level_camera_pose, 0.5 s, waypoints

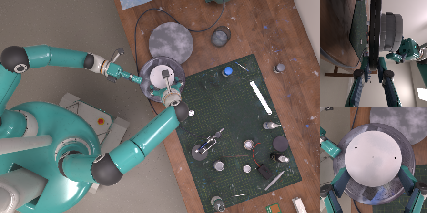R 20 1031 169, -18 83 53, 95 1 32, 92. L -89 1076 190, 93 1 -37, 1 -100 0, 16. Camera 1149, 0 100 7, 100 0 0
R505758292482583553595501532092 L478769298593501463501400500016

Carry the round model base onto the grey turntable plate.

R508758316480582553594500534084 L480769320594500466500400500000
